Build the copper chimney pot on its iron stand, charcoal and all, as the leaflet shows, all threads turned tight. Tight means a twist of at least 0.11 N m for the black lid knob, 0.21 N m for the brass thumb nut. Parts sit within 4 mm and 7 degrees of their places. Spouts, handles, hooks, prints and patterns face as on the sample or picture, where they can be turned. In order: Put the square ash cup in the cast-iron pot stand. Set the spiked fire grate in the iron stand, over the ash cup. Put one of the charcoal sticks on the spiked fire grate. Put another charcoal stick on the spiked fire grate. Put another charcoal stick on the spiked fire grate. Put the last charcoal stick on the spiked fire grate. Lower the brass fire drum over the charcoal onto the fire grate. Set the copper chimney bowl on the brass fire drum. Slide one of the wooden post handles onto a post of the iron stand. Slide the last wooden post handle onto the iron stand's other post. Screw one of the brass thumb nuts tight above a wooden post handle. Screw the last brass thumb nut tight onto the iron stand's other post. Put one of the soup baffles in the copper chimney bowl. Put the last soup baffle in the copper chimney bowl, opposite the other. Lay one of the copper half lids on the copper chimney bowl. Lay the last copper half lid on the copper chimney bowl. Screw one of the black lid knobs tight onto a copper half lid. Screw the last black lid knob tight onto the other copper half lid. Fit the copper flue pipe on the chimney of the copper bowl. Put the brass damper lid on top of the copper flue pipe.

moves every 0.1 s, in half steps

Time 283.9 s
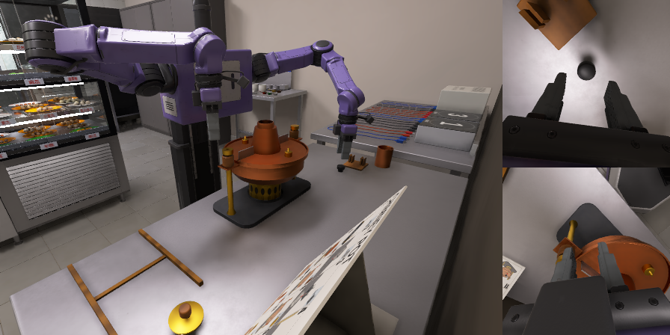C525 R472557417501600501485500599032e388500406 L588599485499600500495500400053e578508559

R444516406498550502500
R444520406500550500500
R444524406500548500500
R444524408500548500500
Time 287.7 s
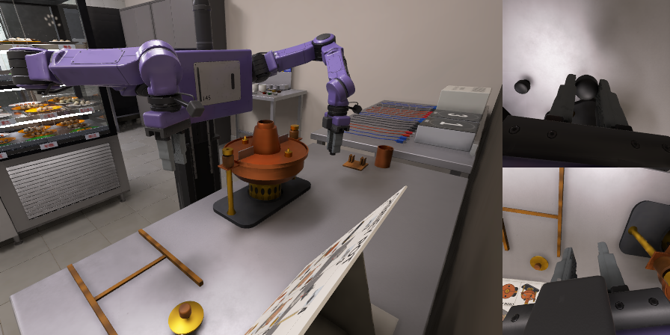C525 R454564387500600500539500592032e373511412 L571586468500600500524500403029e577501547

L415408417500460500500
L415408417500460500500
L415408417500460500500
L415412415500460502500
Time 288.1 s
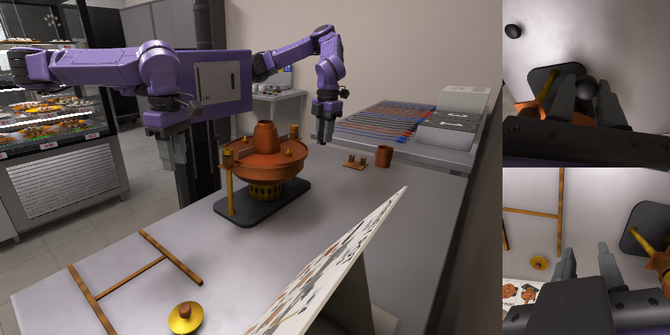C525 R454564387500600500539500592032e373511412 L557571454500600500545500411029e573494535

L410420411500458502500
L406432407500456500500
L402446402500454500500
L399456400498452500500
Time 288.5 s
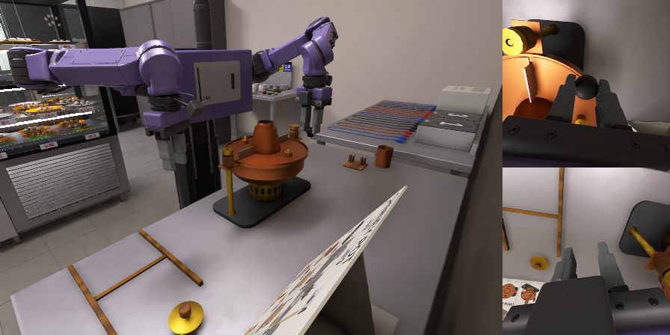C525 R454564387500600500539500592032e373511412 L542560439500600501566501425029e565489520

L397462398498452500500
L406466407498456500500
L421472424498464500500
L446480448498474500500
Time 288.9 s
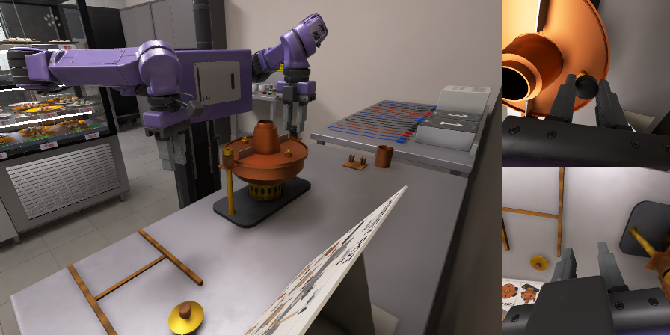C525 R453564387500600500539500592032e373511412 L527554425500600501582500443029e554489505

L472488472
R500498502
L500500498
hold
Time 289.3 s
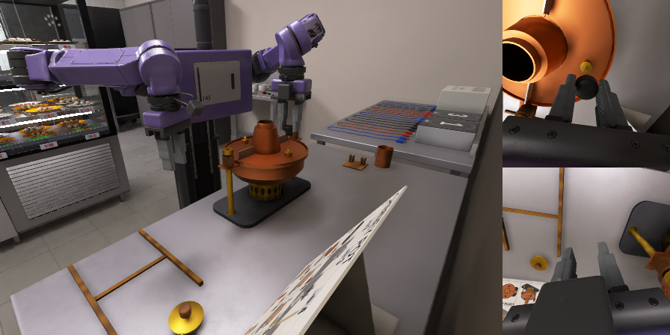C525 R453564387500600500539500592032e373511412 L525554422500600500584500446029e550489502

hold
hold
hold
L500518500502500500500
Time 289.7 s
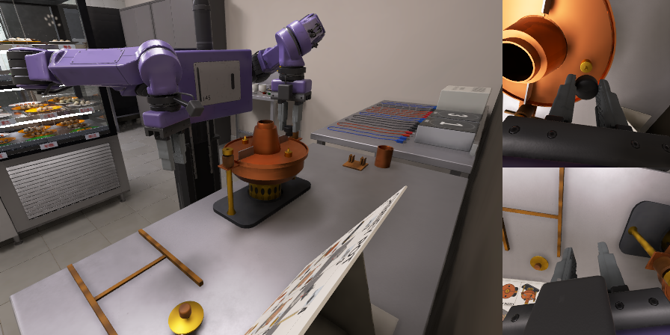C525 R453564387500600500539500592032e373511412 L525554422500600500584500446029e550489502

L500536500
L500548500
L500548500502500500500
L500536502
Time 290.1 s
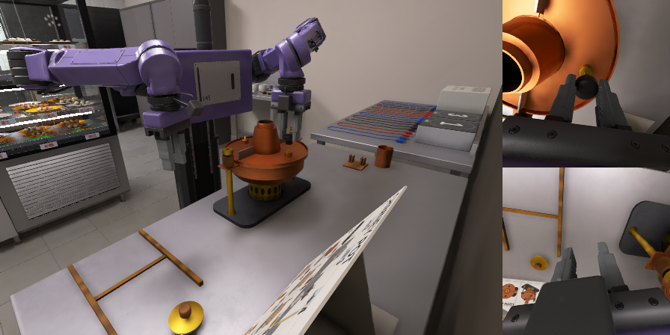C525 R453564387500600500539500592032e373511412 L525561422500600501584501446029e551492500

L500524502
L500518502
L500514500
hold
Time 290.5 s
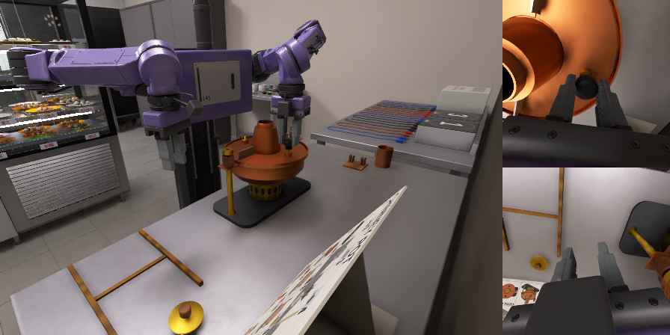C525 R453564387500600500539500592032e373511412 L525564422500600502584501446029e551494500

L500504500
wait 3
L500502500
L500506500
L500508500
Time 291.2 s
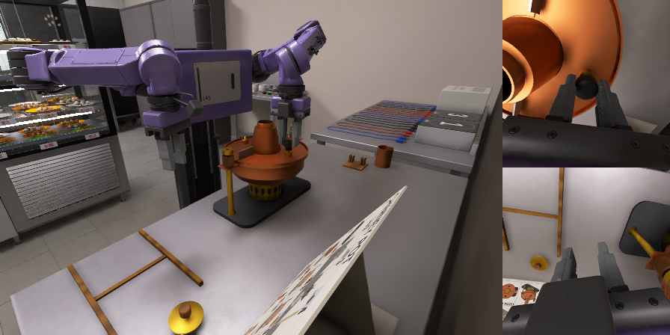C525 R453564387500600500539500592032e373511412 L525565422500600502584501446029e551494500

L500508500500502500500
L500506500500514500500
L500504502500532500500
L500504502500568502500
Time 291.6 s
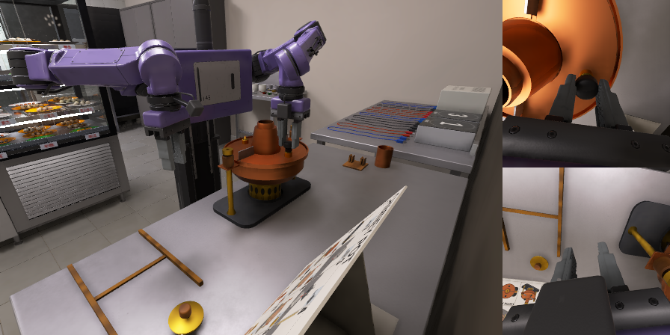C525 R453564387500600500539500592032e373511412 L525565422501600501581500441029e551494499

L500504502500600502500
L500504500500624502500
L500504500502636502500
L500504500502640502500
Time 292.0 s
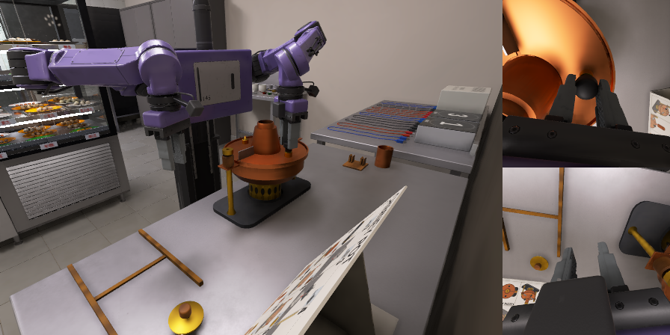C525 R453564387500600500539500592032e373511412 L525565422501600501533500406029e552495500

L500504500502640502500
L500504500502640502500
L500502500502640502500
L500502502502640502500
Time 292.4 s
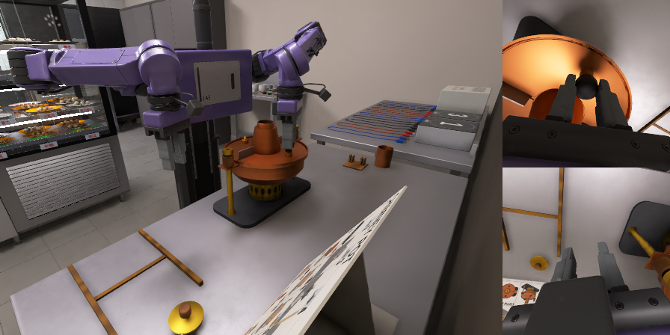C525 R453564387500600500539500592032e373511412 L525565422501600500457501410029e552495500

L500502500502640502500
L500502500502640502500
L500502500502640502500
L500502500502640502500
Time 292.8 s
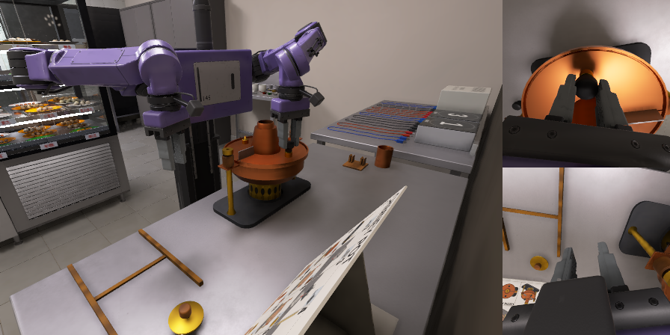C525 R453564387500600500539500592032e373511412 L525565422500600501406501465029e552495500

L500502500502640502500
L500502500502640502500
L500502500500640502500
L500502500500642502500
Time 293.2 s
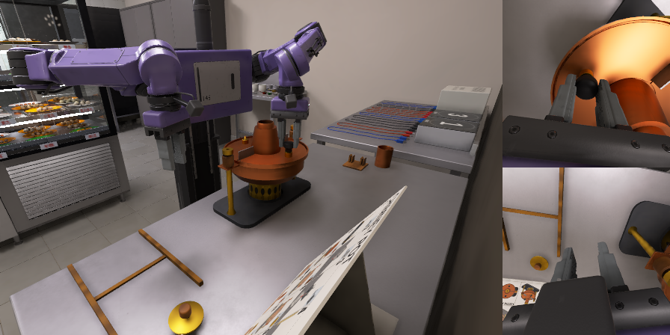C525 R453564387500600500539500592032e373511412 L525565422501600501409500541029e552495499

L500502500500642504500
L500502500502640504500
L500502500502640504500
L500502500502640502500
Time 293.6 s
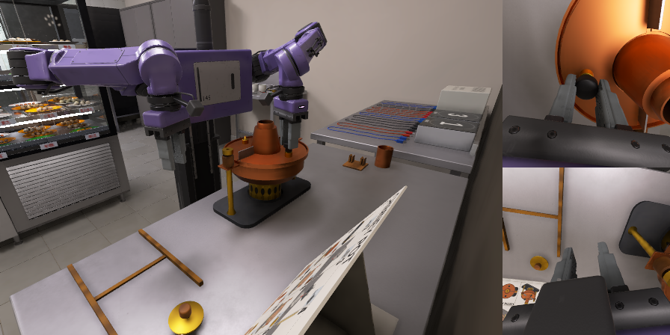C525 R453564387500600500539500592032e373511412 L525565422501600501465500594029e552495500

L498502502502640502500
L498502502502640502500
L500502502504638502500
L500502502504638502500
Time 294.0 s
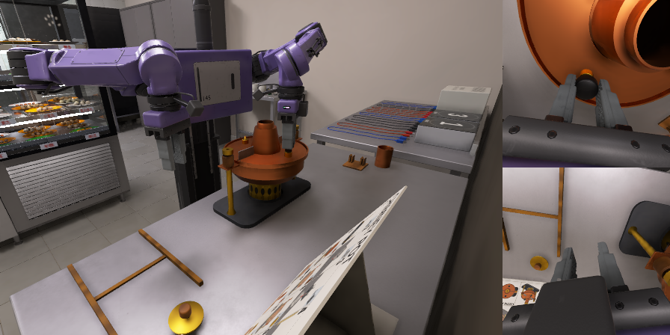C525 R453564387500600500539500592032e373511412 L525565422500600500541500591029e553495500

L500502500504634502500e492494495
L500502500502610500500
L500502500502578500500
L500502500502544500500
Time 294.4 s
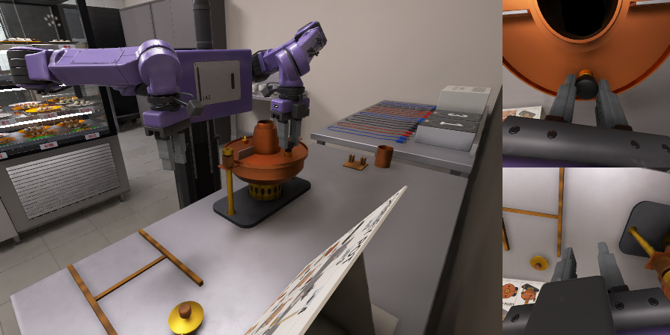C525 R453564387500600500539500592032e373510412 L525565422500600501588500548029e552495500

hold
hold
hold
hold
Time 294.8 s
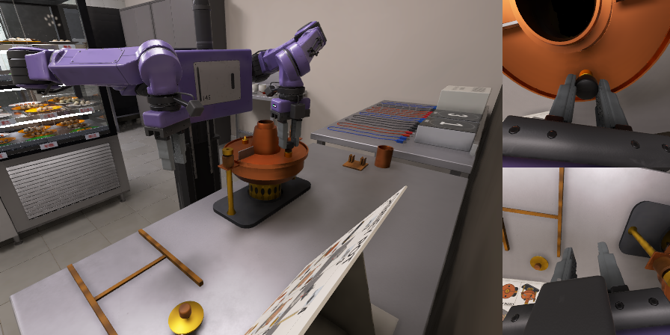C525 R453564387500600500539500592032e373510412 L525565422500600501592499540029e552495499

L500502500500486498500
L500502500500468498513
L500502500500432498500
L500502500500400498500
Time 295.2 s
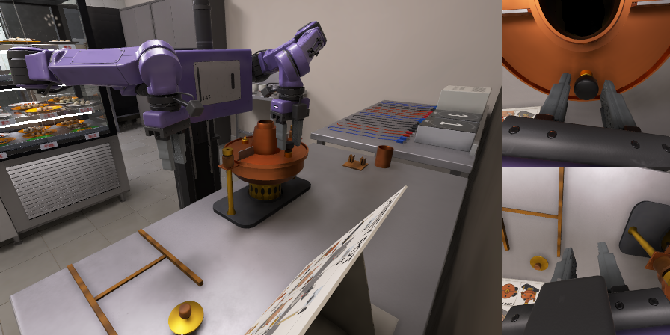C525 R453564387500600500539500592032e373511412 L525566422500600501581499559042e552495499

L500500500500376498500
L500498502500366498500
L500498502500364498500
L500498502500364498500
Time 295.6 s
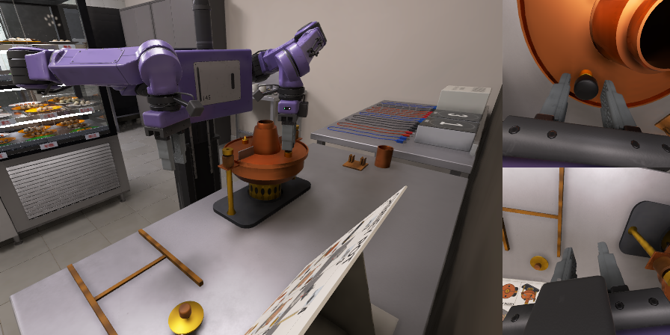C525 R453564387500600500539500592032e373510412 L525566422500600502521498598042e552495499

L500500500500364498500
L500500500498362498500
L500500500498362498500
L500500500498362498500
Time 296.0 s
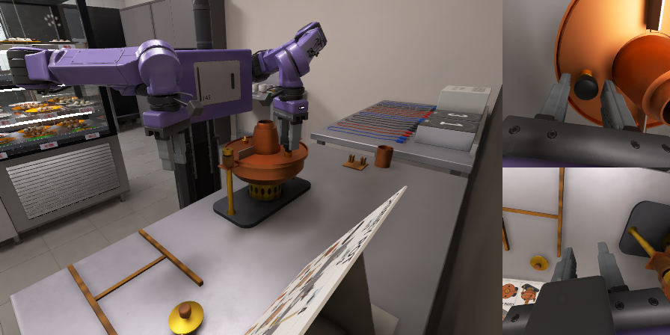C525 R453564387500600500539500592032e373510412 L525566422500600501447499585042e552495499

L500500500500364498500
L500500500500364498500
L500500500500364498500e496494498
L500500500500362498500
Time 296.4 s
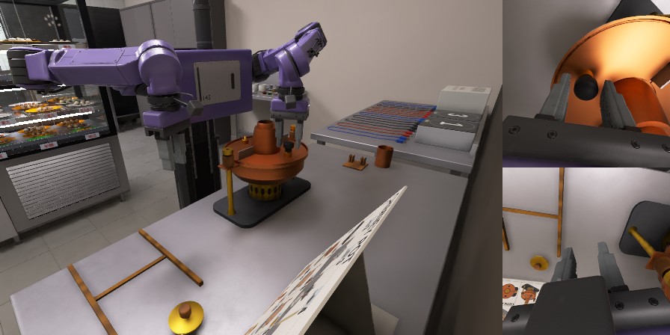C525 R453564387500600500539500592032e373510412 L525566422500600501403500524042e552495499

L500500500500362498500
L500500500500362498500
L500500502500362498500
L500500502500362498500
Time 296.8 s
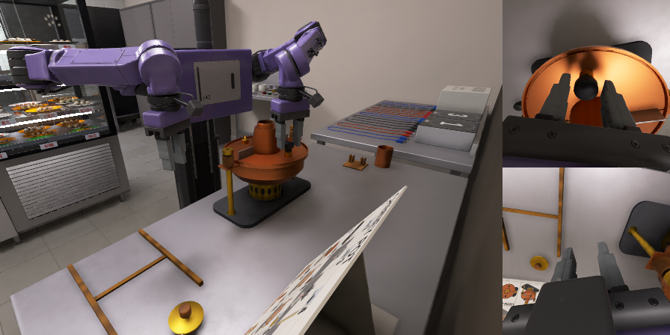C525 R453564387500600500539500592032e373510412 L525566422500600501414501450042e552495499

L500500502500364498500
L500500500500364498500
L500500500500364498500
L500498500500362498500
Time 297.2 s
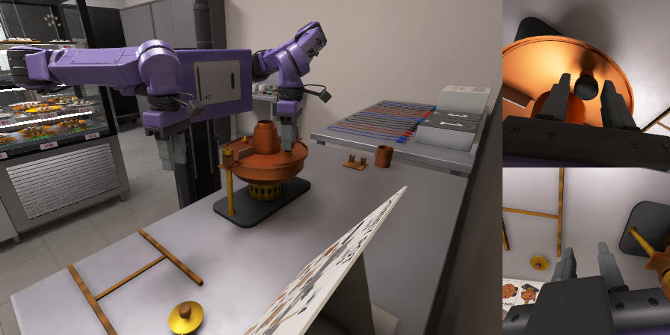C525 R453564387500600500539500592032e373510412 L525566422500600501473501404042e552495499

L500498500500362498500
L500498500500362498500
L500500500500362498500e496494500
L500500500500368498500
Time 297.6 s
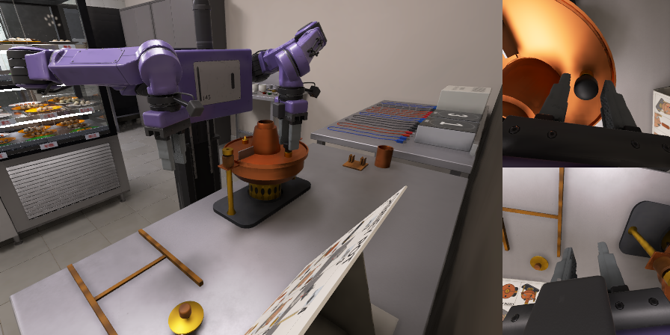C525 R453564387500600500539500592032e373510412 L525566422500600501547501412042e552495499

L500500500500392498500
L500500502500426498478
L500500502500470500500
L500500502500512500500
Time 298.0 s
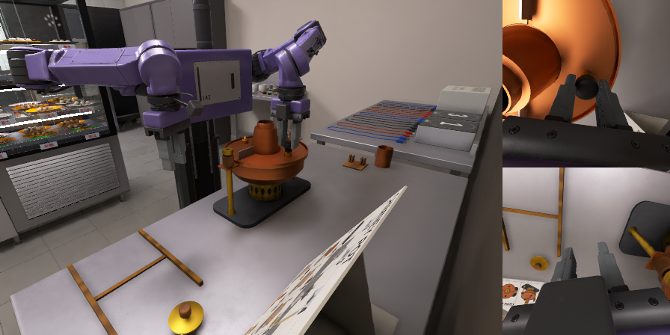C525 R453564387500600500539500592032e373510412 L525566422500600501577501437029e551494499

L502500500500562500500
L502500500500604500500
L500500500500632502500
L500500500500644502500
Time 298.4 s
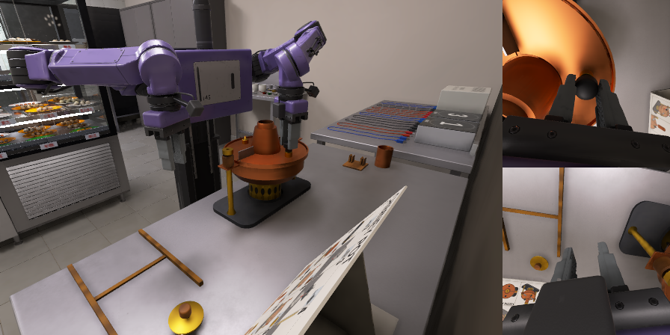C525 R453564387500600500539500592032e373510412 L525566422501600501533501406029e552494500

L500500500502646502500
L500500500502648502500
L500500500502648502500
L498502500502648502500
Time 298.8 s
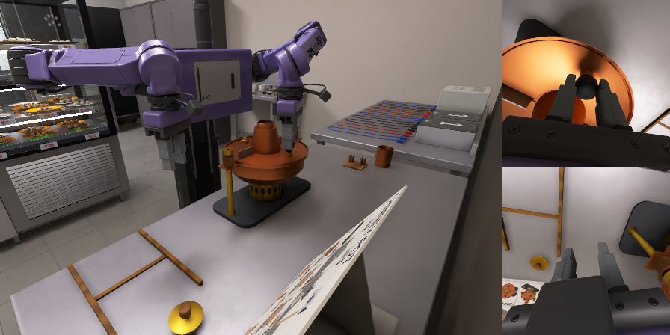C525 R453564387500600500539500592032e373510412 L525566422501600501453501412029e552495499

L500502502502648502500
L500502502502648502500
L500500500502648502500
L500500500502648502500
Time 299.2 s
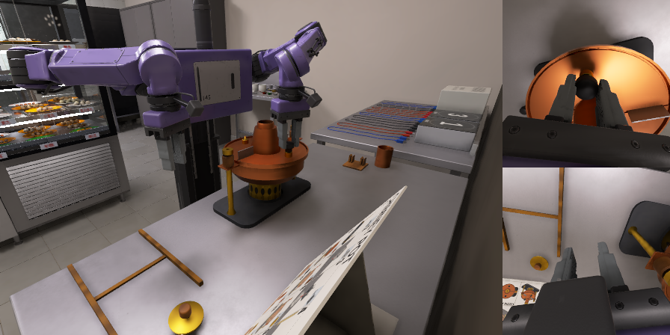C525 R453564387500600500539500592032e373510412 L525566422500600501403501475029e552495500

L500500500502648502500
L500500500500648502500
L500500500500648502500
L500500500500648504500
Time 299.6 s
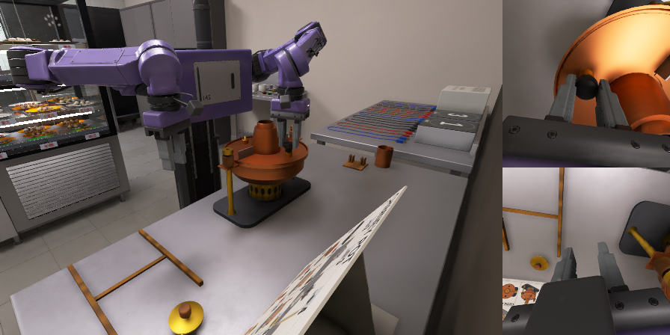C525 R453564387500600500539500592032e373510412 L525566422501600501416500554029e552495499

L500500500502648504500
L500500500502646504500
L498502500502646504500
L498502502502648504500
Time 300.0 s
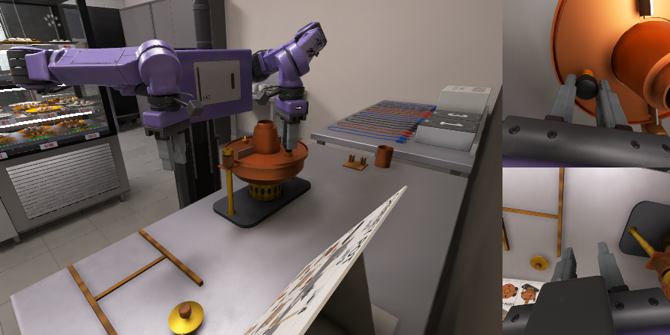C525 R453564387500600500539500592032e373510412 L525566422501600501483499598029e552495499

L498502502502648504500
L500502502502648502500
L500502502502648502500
L500500502502642502500
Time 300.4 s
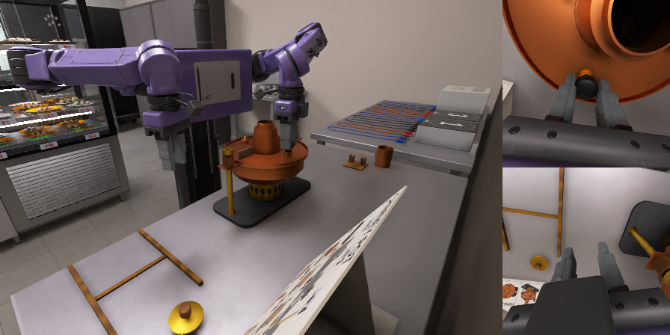C525 R453564387500600500539500592032e373510412 L525566422500600500561500579029e553495500

L500500500502616500500
L500500500502582500500
L500500500502546500500
hold
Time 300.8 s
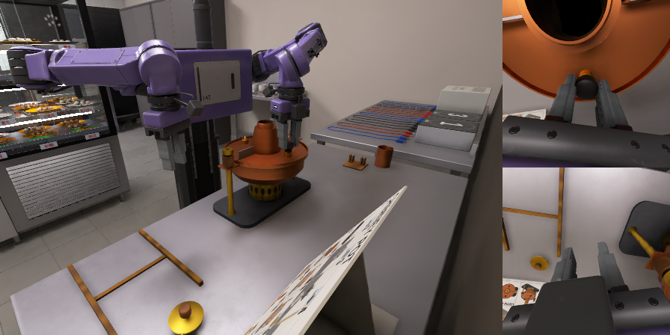C525 R453564387500600500539500592032e373510412 L525566422500600501590500545029e552496500

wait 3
R500500500
hold
hold
L500502502
hold
hold
L500502502500486498500
L500502502500468498513
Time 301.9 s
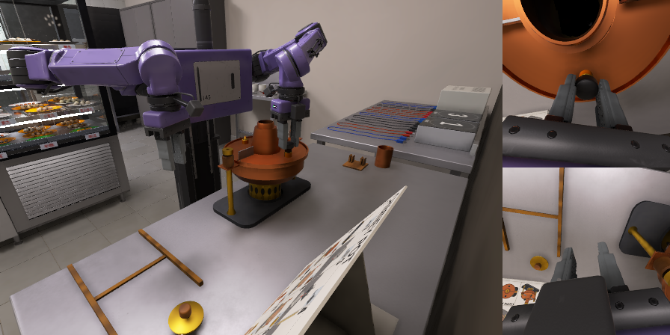C525 R453564387500600500539500592032e373510412 L525566422500600501590499544029e552496499

L500502502500434498500
L500502502500400498500e496494498
L500500500500378498500
L500498500500366498500
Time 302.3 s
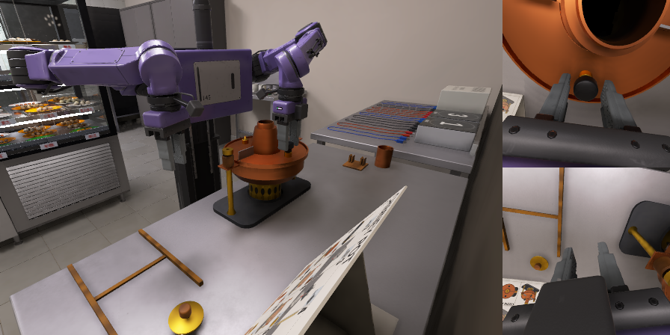C525 R453564387500600500539500592032e373510412 L525566423500600502560499580042e552495500

L500498500500364498500
L500498500500362498500
L500500500500364498500
L500500500498364498500
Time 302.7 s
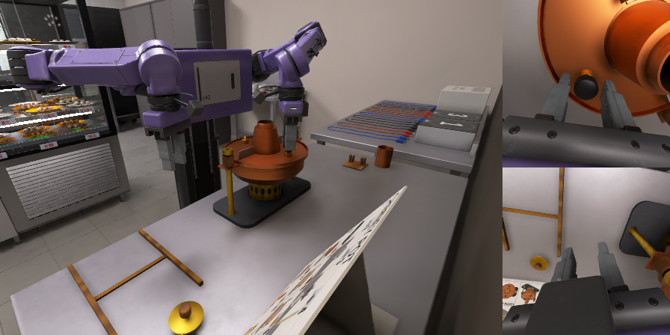C525 R453564387500600500539500592032e373510412 L525566422500600502488498599042e552495499

L500500500498364498500
L500500500498362498500
L500500500500362498500
L500500500500362498500
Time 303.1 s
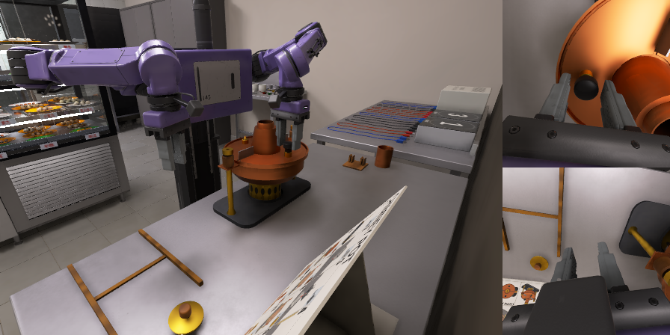C525 R453564387500600500539500592032e373510412 L525566422500600501423499563042e552495500

L500500500500362498500
L500500500500362498500e496494500
L500500502500362498500
L500498500500364498500
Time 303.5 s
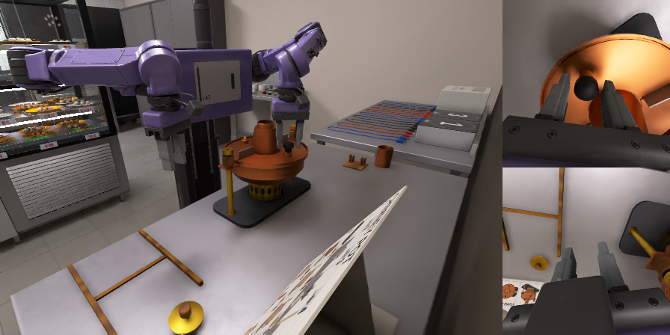C525 R453564387500600500539500592032e373510412 L525566422500600502400500491042e552495499

L500498500500364498500
L500500500500364498500
L500500500500362498500
L500500502500362498500
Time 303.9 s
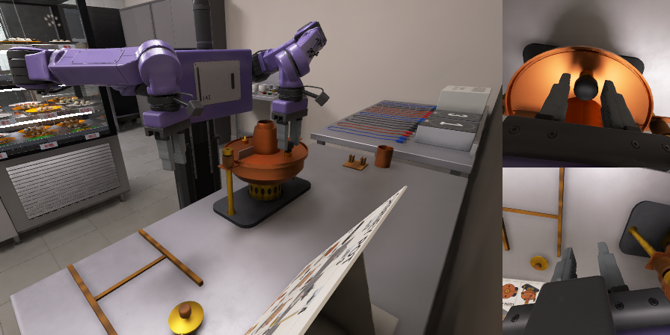C525 R453564387500600500539500592032e373510412 L525566422500600501434501425042e552495499

L500500502500362498500
L500500502500364498500
L500500500500364498500
L500500500500362498500
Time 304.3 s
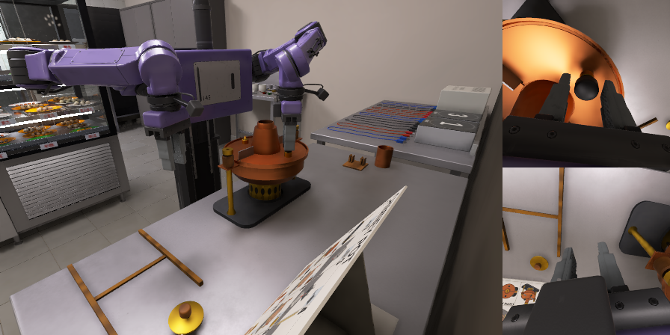C525 R453564387500600500539500592032e373510412 L525566423500600501505501400042e552495500

L500500500500362498500
L500500500500368498500
L500500500500392498500
L500500500500426498478
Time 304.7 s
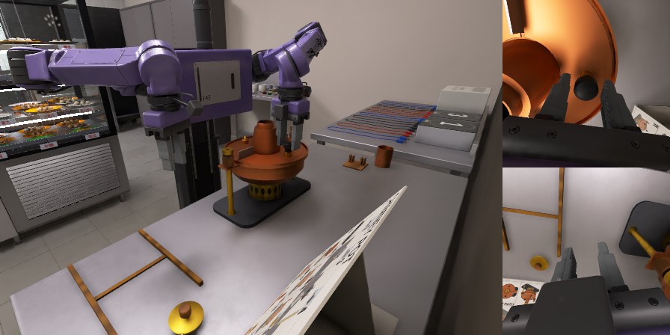C525 R453564387500600500539500592032e373510412 L525566422500600501570501429042e552495500

L500500500500470500500
L500500500500510500500
L500500500500560502500
L500500500500598502500
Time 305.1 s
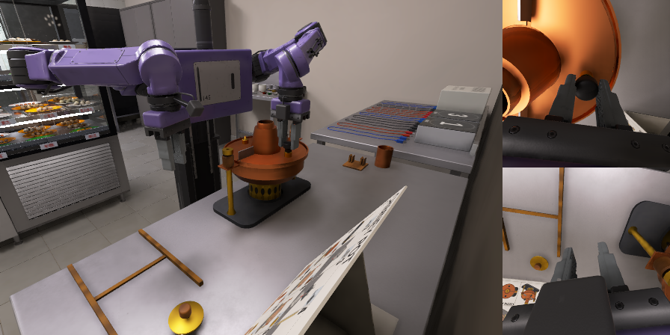C525 R453564387500600500539500592032e373510412 L525566422500600501573501432030e552495499

L500500500500624502500
L500500500500634502500
L500500500500638502500
L500500500502640502500
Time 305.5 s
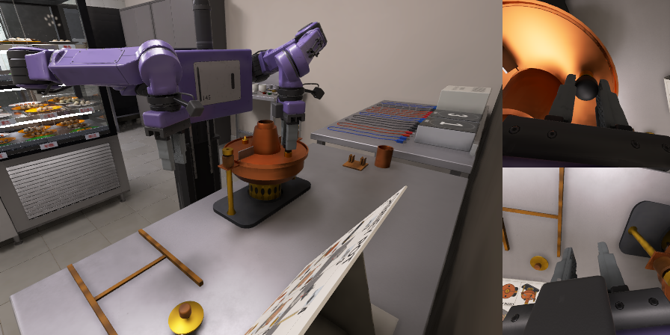C525 R453564387500600500539500592032e373510412 L525566422500600501511501401030e552495500

L500500500502640502500
L500500502502638502500
L500500502500638502500
L500500502500638502500
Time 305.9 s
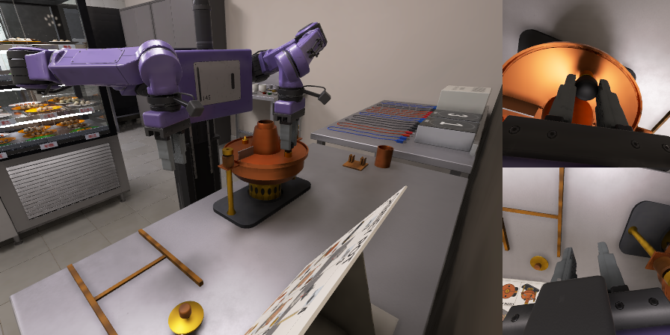C525 R453564387500600500539500592032e373510412 L525566422500600501438501421030e552495500

L500500500500640502500e494492499
L500500500502640502500
L500500500500640502500
L500500500500640502500
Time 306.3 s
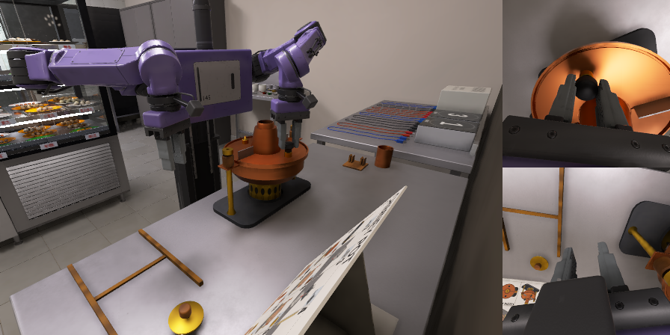C525 R453564387500600500539500592032e373511412 L525566422501600502401501488030e551495499

L500500500500640502500
L500500500500638502500
L500500502502638504500
L500500502502638504500
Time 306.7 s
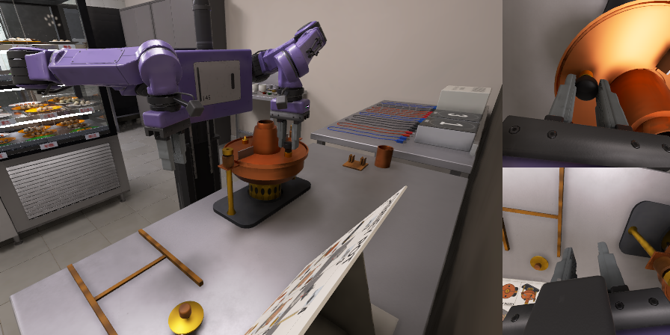C525 R453564387500600500539500592032e373511412 L525566422501600501421500561030e552495499

L500500502502640504500
L500500502502640502500
L500500502502640502500
L500500502502638502500
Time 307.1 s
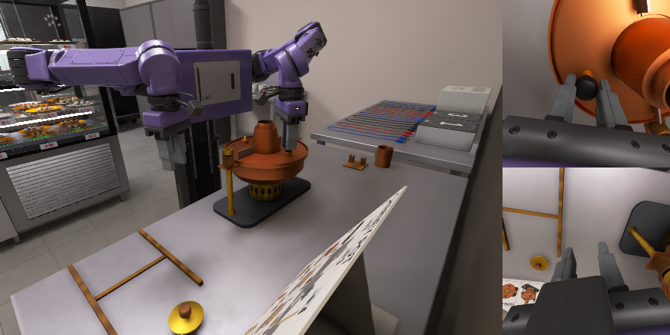C525 R453564387500600500539500592032e373511412 L525566422501600501487499599030e552495500

L500500500502638502500
L500500500502638502500
L500500500502640502500
L500500500502634502500
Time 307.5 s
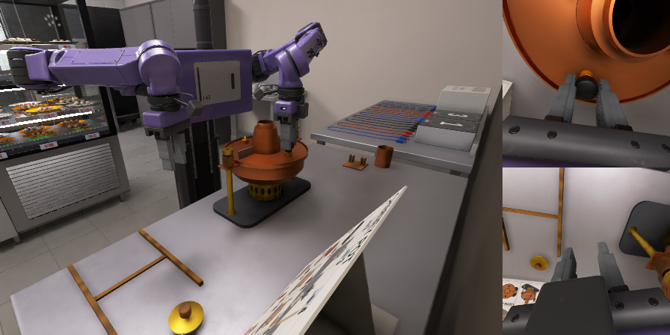C525 R453564387500600500539500592032e373511412 L525566422500600501560499580030e552495500

L500500500502610500500
L500500502502578500500
L500500502502544500500
hold
